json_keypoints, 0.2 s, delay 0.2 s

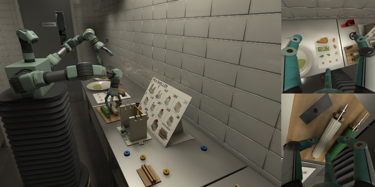R 534 -72 54, -20 -7 -98, -92 -33 21, 61, tips 0 -39 146, 33 19 147, -33 19 146. L 526 330 347, 56 -11 -82, 49 -76 44, 142, tips 0 82 147, 71 -41 147, -71 -41 147. Base. Camera 560 -1273 618, 15 92 -37, 99 -16 -2
{"right": {"points": [558.0, -63.7, 171.6, 571.4, -59.3, 45.8, 497.0, -85.7, 62.9], "thumb": [0.0, -38.6, 146.3], "index": [33.2, 19.0, 146.9], "middle": [-33.3, 19.2, 146.3]}, "left": {"points": [459.2, 343.5, 445.2, 566.0, 268.7, 382.1, 486.8, 391.2, 311.3], "thumb": [0.0, 82.0, 146.6], "index": [71.1, -41.0, 146.5], "middle": [-71.1, -41.0, 146.5]}, "base": [0.0, 0.0, 0.000]}

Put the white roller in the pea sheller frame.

{"right": {"points": [554.9, -64.9, 156.1, 568.5, -60.4, 30.3, 493.9, -86.9, 47.3], "thumb": [0.0, -38.9, 146.8], "index": [33.3, 19.0, 146.9], "middle": [-32.5, 19.3, 146.9]}, "left": {"points": [459.0, 343.5, 445.3, 565.7, 268.8, 382.2, 486.6, 391.3, 311.5]}, "base": [0.0, -0.2, 0.000]}
